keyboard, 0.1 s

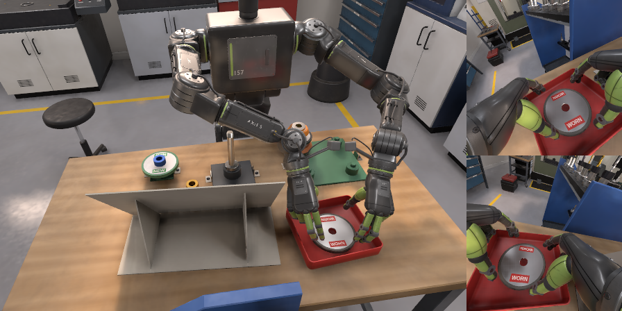R 197 665 491, 36 93 -7, -16 -1 -99, 90, tips 14 -7 124, 23 99 126, 6 98 125, -10 40 66, -21 39 59. L 290 665 483, -36 93 -3, -3 2 100, 90, tips 14 6 125, 23 -98 126, 6 -99 125, -10 -40 66, -22 -39 60. Base. Camera 723, -3 66 75, 100 4 0

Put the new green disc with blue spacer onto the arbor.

R> a1 r13 w4 x2 thumb 1 3 0 index 1 -2 -1 middle 0 -3 0 L> a1 r13 w4 x1 thumb 0 -1 0 index 0 2 0 middle 0 1 0
